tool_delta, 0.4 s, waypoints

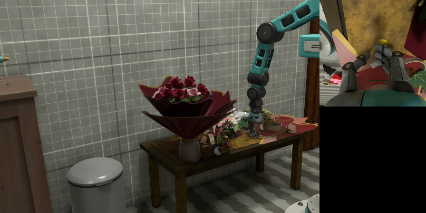R 473 585 1531, 0 100 0, -60 0 80, 9, tips 0 -13 122, 19 11 123, 0 11 123, -19 11 123. Camera 604, -1 25 97, 100 6 0

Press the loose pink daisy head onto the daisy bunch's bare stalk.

R482491483512506545501t500500501i500500500m500500500r500500500
